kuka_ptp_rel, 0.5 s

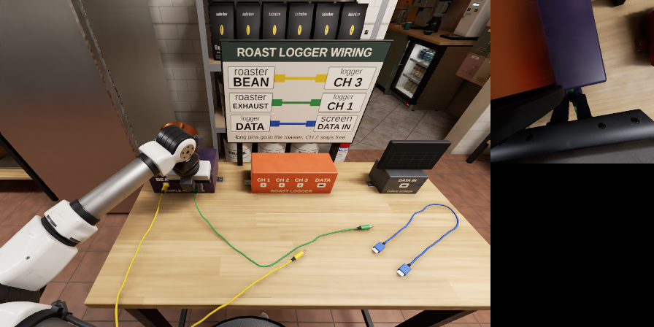R joints -83 87 80 120 99 86 142, 691 171 49, 31 2 -95, 3 -100 -1, 14. Torso joints 626. Base. Camera 252 3 526, 76 3 -65, 4 -100 0

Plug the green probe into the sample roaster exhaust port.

PTP_REL {A1 -1.84, A2 -0.04, A3 -0.32, A4 2.37, A5 -0.16, A6 0.14, A7 -0.89}
GRIP(0.0)
SET_base({forward 0.5, left 0.0, turn_left -0.03})
